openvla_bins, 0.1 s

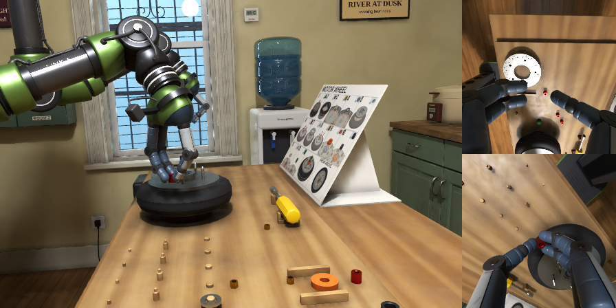R -104 34 685, 1 98 21, -82 -11 56, 3, tips 0 -11 145, 12 9 146, -12 11 146. L -135 -91 1156, 4 98 18, 100 -4 0, 30, tips 0 24 129, 12 -23 131, -12 -23 131. Base. Camera 284, -4 -98 -18

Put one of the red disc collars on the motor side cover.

123 122 142 127 135 130 0 128 128 128 128 128 128 128 128 128 128 128 128 128 128 128 62 128 128 128 128 128 128 128 128 128 128 128 128
